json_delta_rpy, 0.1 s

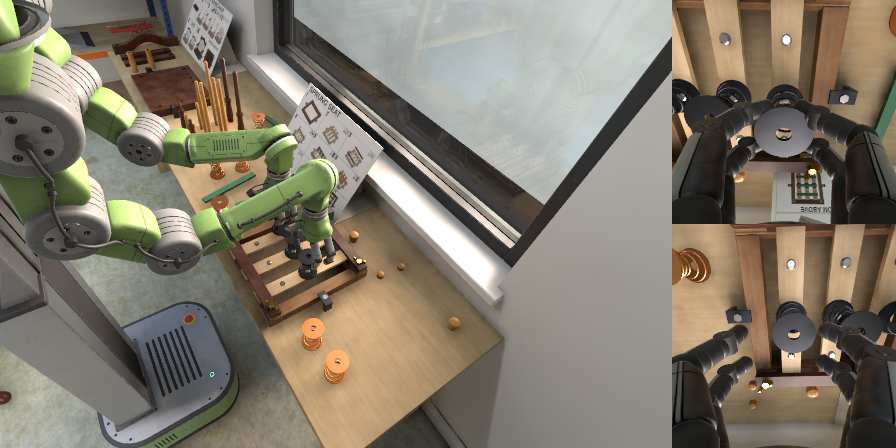R 481 -226 151, 0 0 -100, -1 100 0, 68, tips 18 -42 147, 18 42 147, -18 42 146, -18 -42 146. L 477 -55 127, 0 0 -100, -1 100 0, 18, tips 19 16 144, 18 -17 145, -18 -18 144, -18 18 144. Base. Camera 165 -698 911, 42 51 -75, 84 -54 9

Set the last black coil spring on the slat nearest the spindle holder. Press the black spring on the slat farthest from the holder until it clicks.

{"left": {"grip": 0.02}}
